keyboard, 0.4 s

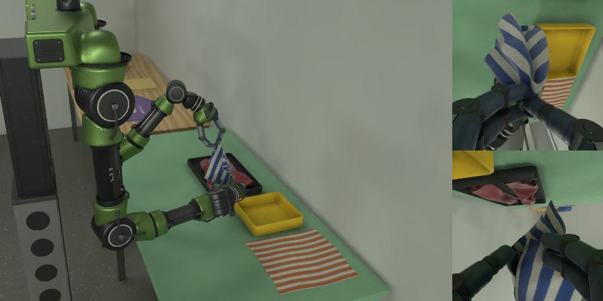R 26 861 1539, -18 28 94, -98 5 -20, 29, tips 0 -23 146, 12 22 146, -12 22 146. L -16 722 1582, 35 91 -24, 90 -26 34, 0, tips 0 4 143, 12 -8 145, -12 -7 146. Base. Camera 1014, 1 43 90, 100 -3 0

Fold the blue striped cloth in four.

R> a3 f2 w10 x10 thumb 0 4 0 index 0 -4 -1 middle 0 -6 1
